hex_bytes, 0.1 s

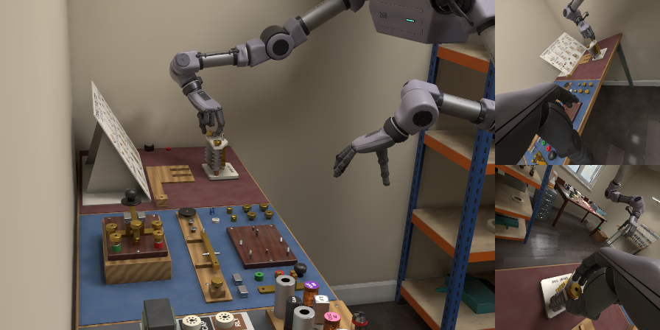R -92 588 1924, 4 100 -3, 84 -5 -54, 33, tips 15 23 125, 23 70 126, 5 70 125, -11 40 66, -27 37 60. L 314 532 1423, -5 100 2, 91 5 -41, 96, tips 15 12 123, 26 -105 124, 5 -106 125, -16 -106 122, -40 -102 103. Base. Camera 721, 2 34 94, 100 -5 0

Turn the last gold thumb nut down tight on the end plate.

800800800800800800AA5800800800800800800800800800800800800800800800800800800800800800000800800800800800800800800800800800800800800800800800800
